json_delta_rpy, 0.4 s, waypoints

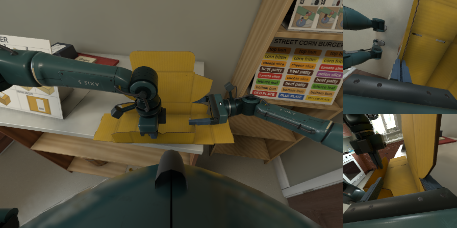R 454 -73 74, 0 99 -16, 100 0 -1, 94. L 360 60 63, -2 -1 -100, 100 -1 -2, 3. Base. Head 0 50. Camera 106 0 473, 64 0 -77, 0 -100 0

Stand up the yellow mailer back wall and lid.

{"right": {"position": {"x": -2.0, "y": 0.1, "z": -6.5}, "rotation": {"roll": -0.6, "pitch": -0.4, "yaw": 0.3}}, "left": {"position": {"x": 1.0, "y": 0.9, "z": 0.0}, "rotation": {"roll": 0.5, "pitch": 0.0, "yaw": 0.5}, "grip": 0.31}, "base": {"forward": 0.1, "left": 0.2, "turn_left": 0.0}, "head": {"pan": -0.1, "tilt": -0.1}}
